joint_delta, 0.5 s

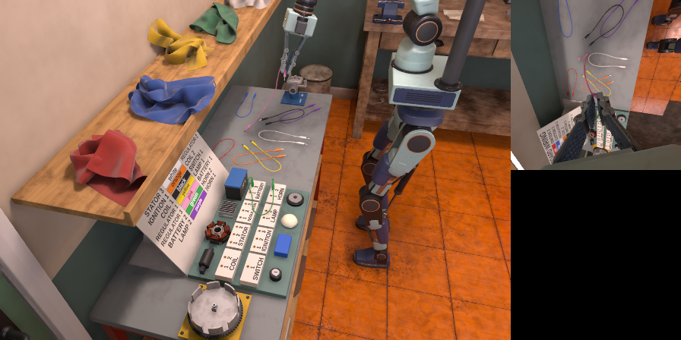R joints -14 11 12 113 2 40 98, 464 228 1126, 23 18 -96, -93 -26 -27, 8. Torso joints 436. Base. Camera 243 1424 1721, 21 -72 -66, -97 -25 -3

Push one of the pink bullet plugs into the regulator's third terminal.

R406508578358437718416492 B500500500
